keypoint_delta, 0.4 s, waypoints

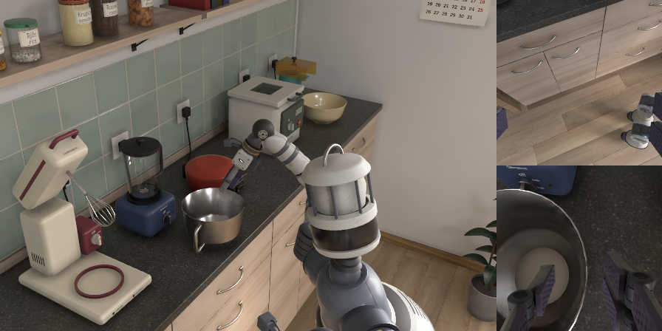R -51 885 1503, -48 87 4, 32 14 94, 45. L 26 773 648, -40 78 48, 79 3 61, 120. Camera 1043, 1 48 88, 100 -2 0

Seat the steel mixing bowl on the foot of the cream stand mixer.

R481553503509506497509506497 L500500500
